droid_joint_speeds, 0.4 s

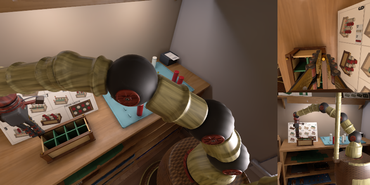R joints -53 39 15 54 -1 72 -40, 494 603 909, 2 0 -100, 100 6 2, 11. Torso joints 70. Base. Camera 58 383 1458, 58 -38 -72, -49 -87 7

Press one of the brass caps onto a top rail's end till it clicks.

[0.00, 0.02, 0.01, 0.00, 0.00, -0.03, 0.00, 1.00, 0.000, 0.000, 0.000, 0.000]
